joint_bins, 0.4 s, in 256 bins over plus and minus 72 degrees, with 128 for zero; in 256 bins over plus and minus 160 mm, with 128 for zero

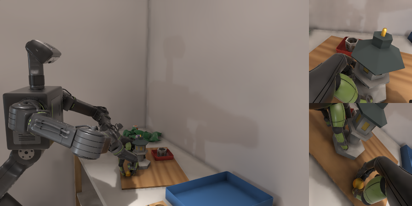R joints 82 39 -106 120 -143 61 -103, 434 -70 25, -2 2 -100, 93 36 -1, 20, tips 15 29 124, 23 64 125, 6 64 125, -10 41 64, -21 39 57. L joints 59 37 -88 119 7 -77 140, 492 55 43, 38 -54 -75, -81 -58 0, 46, tips 16 -5 124, 15 -89 125, 6 -44 74, -10 -40 66, -21 -39 59. Torso joints 384. Base. Camera 394 -1138 569, 15 97 -18, 99 -14 3

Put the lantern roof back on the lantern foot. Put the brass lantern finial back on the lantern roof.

137 129 132 132 140 132 124 13 128 129 128 129 127 129 128 128 128 128 128 125 128 128 126 128 128 128 128 128 128 128 121 127 128 128 128 128 128 128 128 128 128 128 128 128 128 128 128 128 128 128
